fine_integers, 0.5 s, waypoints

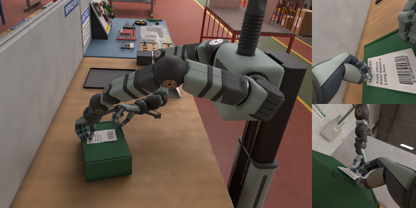R 503 -53 110, 58 53 -61, 63 18 76, 14, tips 13 26 105, 19 52 105, 5 52 105, -8 34 55. L 614 11 97, -5 4 -100, -73 68 7, 9, tips 12 -28 105, 18 -49 105, 3 -51 105, -11 -51 102. Base. Camera 499 894 747, -13 -86 -49, -99 12 7
50331,-5267,11013,14050,22229,12435,1353,1298,2587,10457,1944,5203,10508,514,5196,10522,-828,3351,5507,61411,1101,9693,12479,-28476,-948,907,1234,-2847,10469,1758,-4948,10514,339,-5079,10548,-1053,-5082,10224,0,0,0

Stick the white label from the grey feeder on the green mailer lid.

51049,-7230,9124,12580,24051,11182,1337,1265,2583,10457,1948,5208,10507,510,5245,10528,-833,3419,5476,61350,1288,9235,12476,-28447,-1054,1226,1238,-2836,10472,1789,-5517,10632,336,-5002,10550,-1054,-5076,10226,2,-12,-1
